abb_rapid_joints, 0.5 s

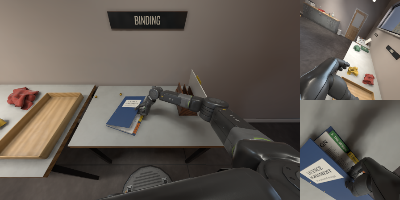R joints 60 23 -80 72 -92 58 -34, 515 9 867, 17 90 -40, -23 -35 -91, 0, tips 15 39 123, 24 51 125, 6 52 124, -10 40 63, -21 38 54. L joints 52 130 -1 139 -97 100 -24, 236 468 1392, 84 28 -48, 34 -94 6, 96, tips 15 12 123, 21 -106 124, 4 -106 125, -13 -107 122, -28 -104 102. Torso joints 373. Base. Head -10 48. Camera 69 -12 1463, 66 -12 -74, -17 -98 0
T_ROB_R: MoveAbsJ [60.3,23.4,-79.5,71.7,-91.8,58.3,-33.8], vmax, fine, tool0;
T_ROB_R: g_MoveTo 0.0;
T_ROB_R: Set_thumb [15.1,39.2,123.5];
T_ROB_R: Set_index [23.6,50.5,125.1];
T_ROB_R: Set_middle [6.1,51.6,124.3];
T_ROB_R: Set_ring [-9.6,39.7,62.6];
T_ROB_R: Set_little [-20.8,37.9,54.1];
T_ROB_L: MoveAbsJ [51.5,129.7,-1.1,139.2,-97.3,99.7,-23.9], vmax, fine, tool0;
T_ROB_L: g_MoveTo 96.0;
T_ROB_L: Set_thumb [15.0,12.0,123.1];
T_ROB_L: Set_index [21.1,-105.7,124.2];
T_ROB_L: Set_middle [3.9,-106.2,125.3];
T_ROB_L: Set_ring [-12.6,-106.9,121.5];
T_ROB_L: Set_little [-28.2,-104.4,102.2];
Set_torso [373.0];
Set_base [0.0,0.0,0.0];
Set_head [-10.0,48.0];

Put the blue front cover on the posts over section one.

T_ROB_R: MoveAbsJ [66.5,16.9,-90.3,71.0,-105.6,67.3,-22.9], vmax, fine, tool0;
T_ROB_R: g_MoveTo 3.3;
T_ROB_R: Set_thumb [15.5,35.0,123.9];
T_ROB_R: Set_index [24.8,53.1,124.7];
T_ROB_R: Set_middle [7.9,55.1,124.1];
T_ROB_R: Set_ring [-9.8,40.3,63.1];
T_ROB_R: Set_little [-20.5,38.0,53.9];
